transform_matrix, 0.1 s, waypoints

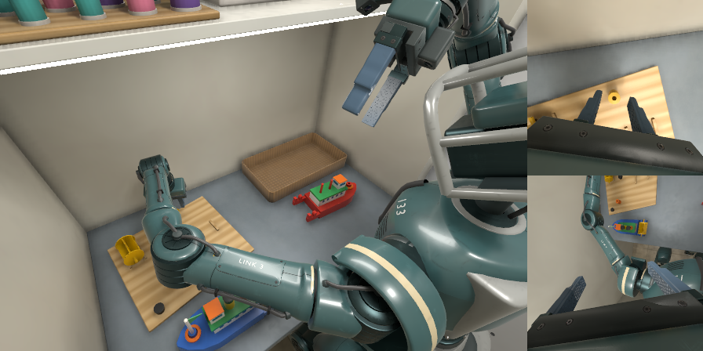R 196 159 544, -5 54 -84, 24 -81 -54, 110. L 624 382 75, 22 -9 -97, -38 -92 0, 46. Base. Camera 18 450 710, 60 -42 -68, -56 -83 2
right matrix: 0.969 0.243 -0.048 0.196 0.229 -0.809 0.541 0.159 0.092 -0.535 -0.840 0.544; gripper: 0.110
left matrix: 0.897 -0.382 0.224 0.624 -0.370 -0.924 -0.094 0.382 0.243 0.001 -0.970 0.075; gripper: 0.046
base: 0.000 0.000 0.000

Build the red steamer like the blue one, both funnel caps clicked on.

right matrix: 0.970 0.239 -0.048 0.196 0.227 -0.810 0.542 0.159 0.090 -0.536 -0.839 0.543
left matrix: 0.897 -0.382 0.223 0.623 -0.371 -0.924 -0.095 0.382 0.243 0.002 -0.970 0.055; gripper: 0.040
base: -0.001 0.000 0.000
